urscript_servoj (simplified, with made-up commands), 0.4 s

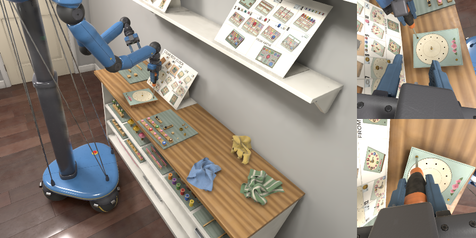R joints -29 27 73 -1 -99 81, 535 33 989, 2 -1 -100, -79 -61 -1, 30. L joints 24 2 116 49 -112 -99, 454 208 1105, 25 -66 -71, -94 1 -34, 46. Torso joints 840. Base. Camera 117 -1449 1862, 31 73 -61, 94 -32 10
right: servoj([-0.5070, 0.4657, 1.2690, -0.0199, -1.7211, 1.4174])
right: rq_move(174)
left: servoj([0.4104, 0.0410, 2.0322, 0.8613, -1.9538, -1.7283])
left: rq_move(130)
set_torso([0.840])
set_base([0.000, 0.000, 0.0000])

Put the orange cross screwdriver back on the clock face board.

right: servoj([-0.4796, 0.4281, 1.3929, 0.0523, -1.7758, 1.2723])
right: rq_move(254)
left: servoj([0.2021, 0.0705, 1.9984, 0.8121, -1.9859, -1.4465])
set_base([0.000, 0.000, -0.0002])
